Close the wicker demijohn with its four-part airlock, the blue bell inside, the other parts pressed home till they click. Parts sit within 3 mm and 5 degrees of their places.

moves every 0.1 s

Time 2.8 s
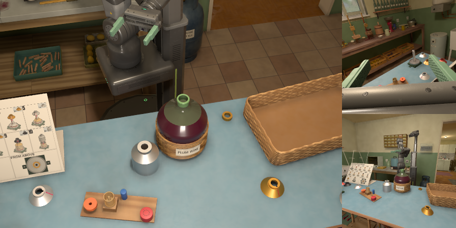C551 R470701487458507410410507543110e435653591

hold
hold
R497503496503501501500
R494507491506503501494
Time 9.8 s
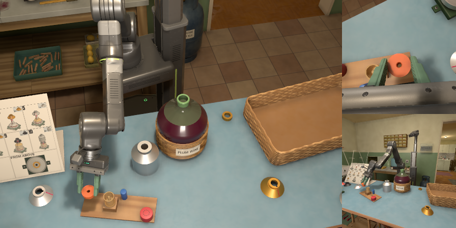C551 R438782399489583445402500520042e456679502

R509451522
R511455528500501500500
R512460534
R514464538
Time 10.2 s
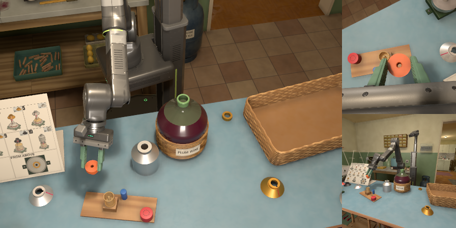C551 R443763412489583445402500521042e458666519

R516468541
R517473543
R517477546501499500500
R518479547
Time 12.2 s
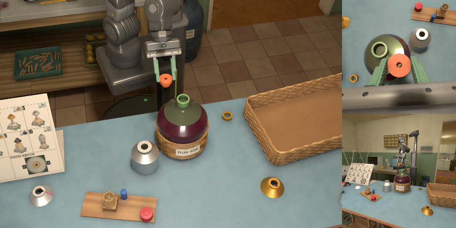C551 R500736476510583445401500483042e449651579

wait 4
R499500500
R498500500
hold
R499499500
hold
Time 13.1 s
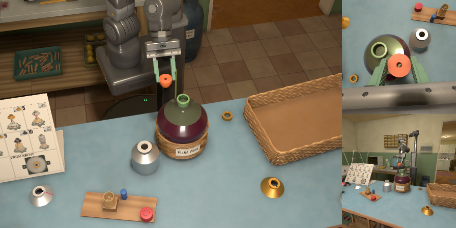C551 R500736476510583445401500483042e449651579

hold
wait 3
R505500497
R511501493
R518502488
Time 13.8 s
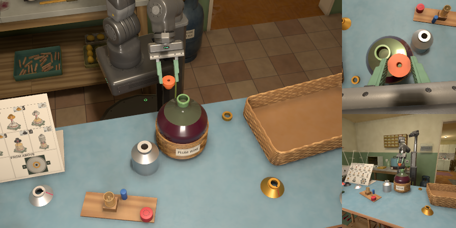C551 R503737474510583445401500483042e451650577

R522503485
R523505485
R521506487
R515508491
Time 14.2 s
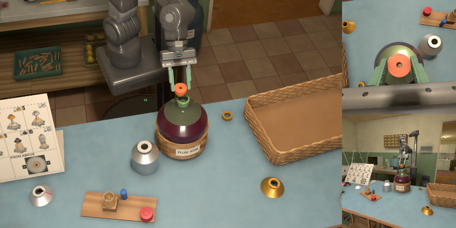C551 R513739467509583445401500483042e460651569

R509509494
R503511498
R500512500
R498513501
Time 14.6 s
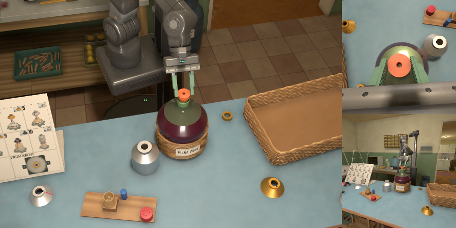C551 R515744466509583445401500483042e463651565

R498512501
R499508501
hold
hold
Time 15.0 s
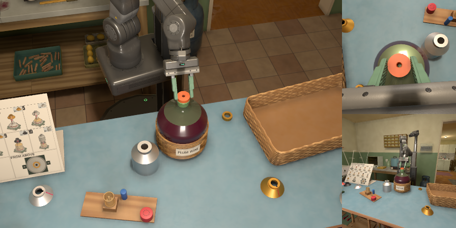C551 R515747466510583444401500483042e465652564

R499505500
R499509500
R499513500
R499516500
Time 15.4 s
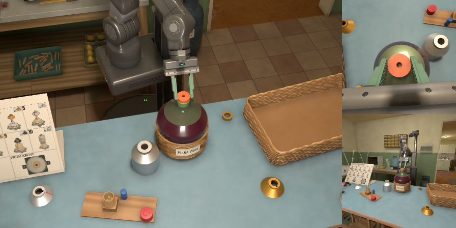C551 R515747466510581443401501483042e465651563

R499518500
R499518500503500501500
hold
hold
R500508500
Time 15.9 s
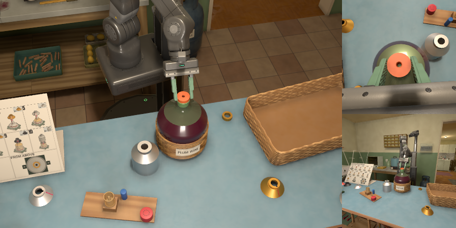C551 R515749467510581443401500483043e465652563

R500504500
R500501500
R500499500
hold
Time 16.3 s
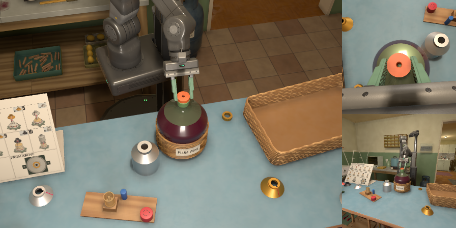C551 R515749466509583445401500483043e465652563

hold
R500499500500500499517
hold
hold
R499500500
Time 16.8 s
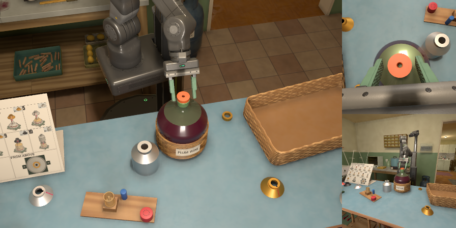C551 R515749466510583445401500483060e465652563

hold
hold
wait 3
R497492504
R494484506500501500500
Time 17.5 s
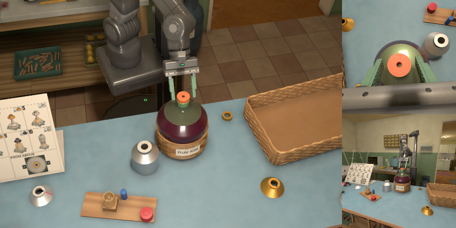C551 R514747467510583445401500483060e464652564

R488480502500503500500
R481483492500505500500
R474492480500507500500
R468501470500509500497
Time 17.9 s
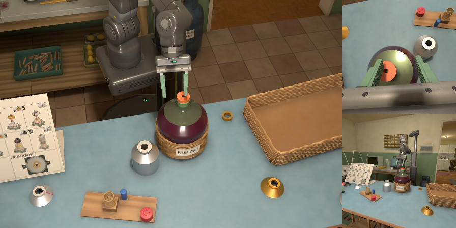C551 R507741463506583444401500490060e461651566

R466508463500510500500
R466513460500510500500
R466516460500510501500
R466517460499510501495
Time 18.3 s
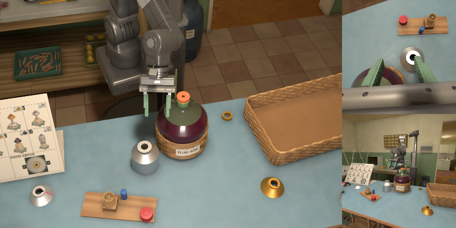C551 R491747444497583445400500506052e466653554

R467517461499509500500
R467518462499508500500
R467520462499508500500
R468522462500508500500
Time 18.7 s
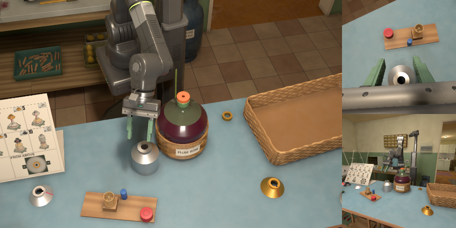C551 R477756427490583445402500519052e468658538

R469524463500507500500
R470526464499506501500
R470528466499506501500
R472530468499506500500
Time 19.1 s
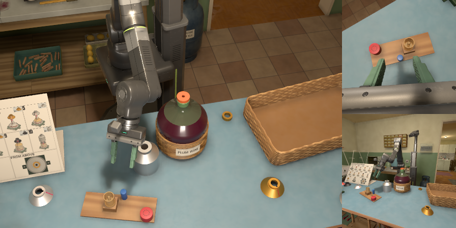C551 R466766413485583446404500527052e468666521

R474532471500505500500
R476533474500504500500
R481530480499504500500
R486525486499503500500
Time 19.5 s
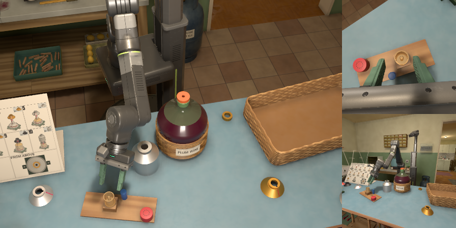C551 R455782401481583448406500534052e466676506

R491518491
R494513494
hold
R499501500
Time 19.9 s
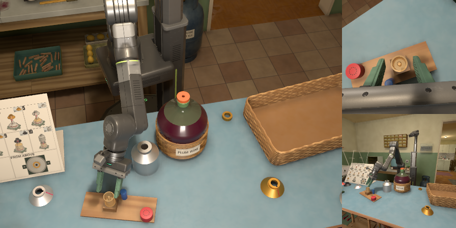C551 R453786398481583447406500534052e465681501

hold
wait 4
R501498502
hold
R500499501
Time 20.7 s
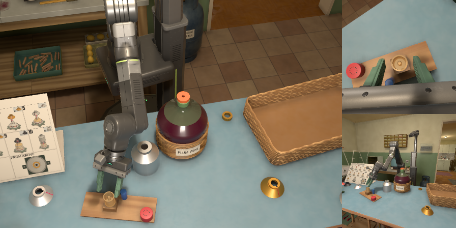C551 R453786399481583447406500534052e465680501

hold
hold
R500507500
R499515499
R499521498
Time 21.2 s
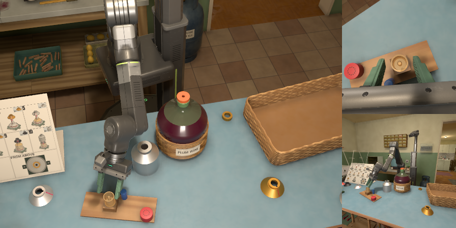C551 R453790398481583447406500534052e465682499

R499522498
R499518499
R499512499
R500506500
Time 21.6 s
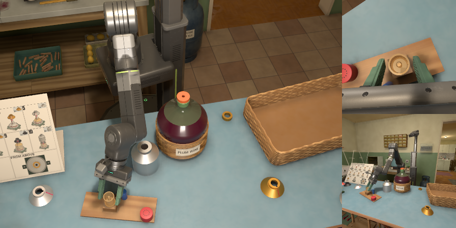C551 R453797397481583447406500534052e465687495

hold
hold
hold
R499499501500500500460
R499499501500500500460
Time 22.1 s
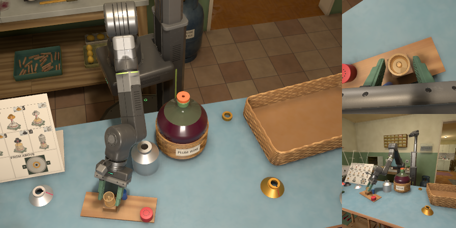C551 R453798397481583447406500534052e465687495

R500499501500500500460
R500499501500500500460
R500499501500500500490
R500499501500500500490
R500499501500500500490
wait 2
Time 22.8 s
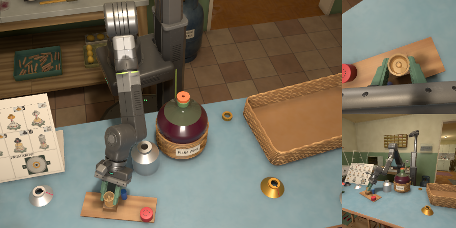C551 R453798397481583448406500534034e465687495

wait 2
R499491500
R499481501
R500471502
R501464503
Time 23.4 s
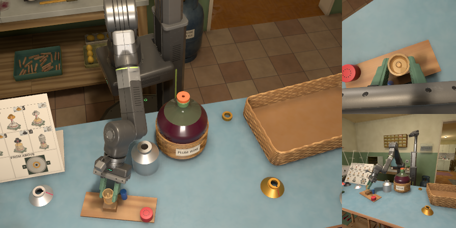C551 R452791397481583448406500534034e465683498

R502456507
R503449513500499500500
R504448522500498500500
R505451529500498500500
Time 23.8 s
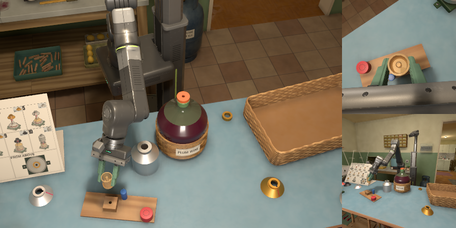C551 R454771403482583447406500533034e465672511

R507456535500498500500
R509461539500498500500
R510466544500497500500
R510470547501497500500
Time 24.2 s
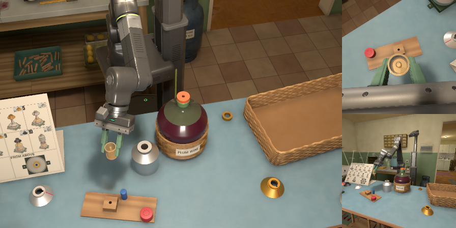C551 R458753419484583446404500529034e463660531

R510473549501496500500
R512476550501495500500
R514478551500495500500
R517479550500495500500
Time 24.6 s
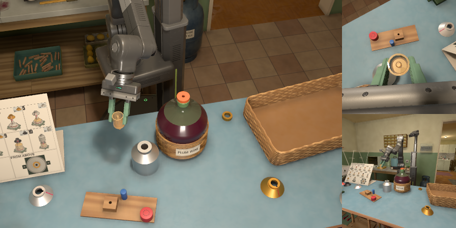C551 R463742441487583445403500523034e460653554

R521481549501493500500
R526482547501491500500
R531484544500490499500
R536486541500488499500
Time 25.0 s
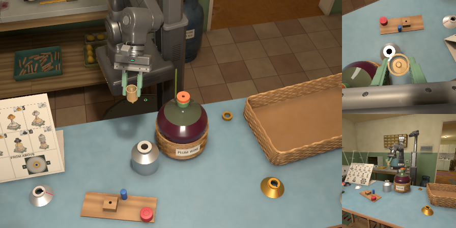C551 R472735459492583444401499513034e453650575

R542489535501486500500
R546492528501486500500
R543496520501487499500
R537499513500489499500
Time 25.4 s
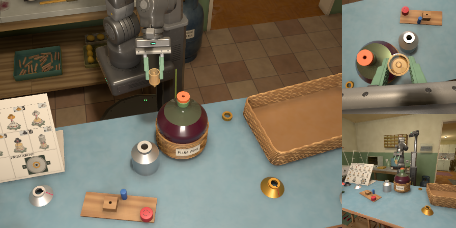C551 R492731474505583444400500491034e448651582

R528500507500492499500
R519501503500495500500
R509501501
hold
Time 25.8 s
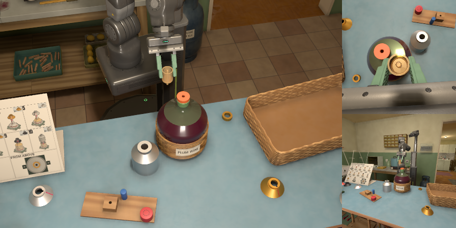C551 R502731476509583445401500483034e449651580

hold
hold
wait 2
R498499500
hold
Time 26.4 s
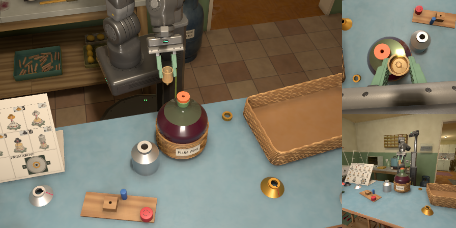C551 R501731475509583445401500483034e449651580

hold
hold
R507500495
R515500489
R523501484
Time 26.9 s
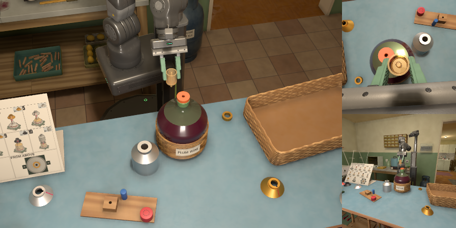C551 R506731472509583445401500483034e452650577

R526503483
R522506485
R515508490
R506510496
